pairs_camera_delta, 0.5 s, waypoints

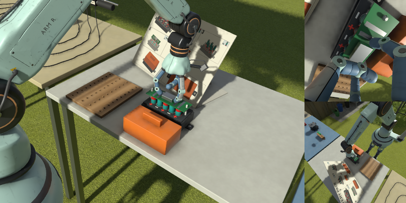R 67 -29 987, -12 83 55, -60 38 -71, 53, tips 0 28 102, 33 18 146, -33 18 147. Base. Camera 662, 6 -80 -60

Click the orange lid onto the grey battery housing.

position x=-22 y=-16 z=-54 rotation rx=+2.8 ry=-18.8 rz=-15.3 grip=+2 thumb thumb_x=+0 thumb_y=-62 thumb_z=+44 index index_x=-1 index_y=+0 index_z=+0 middle middle_x=+2 middle_y=+0 middle_z=+0 | base forward=+0 left=+0 turn_left=+0.0
